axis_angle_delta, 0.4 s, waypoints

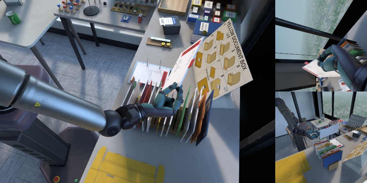R 687 -5 406, 48 86 18, 83 -38 -42, 0, tips 15 41 123, 21 55 126, 7 54 124, -9 41 58, -20 38 54. Base. Camera 589 -329 882, -4 54 -84, 100 5 -2

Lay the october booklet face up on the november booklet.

position: -3.9 9.3 -2.1; rotation: 0.76 0.57 -0.33 29.5; thumb: 0.6 3.5 -2.0; index: -0.2 -2.0 -1.0; middle: -0.2 -1.6 -1.0; ring: 0.0 0.0 -0.1; little: 0.1 0.0 0.0
base: 0.0 0.0 0.0
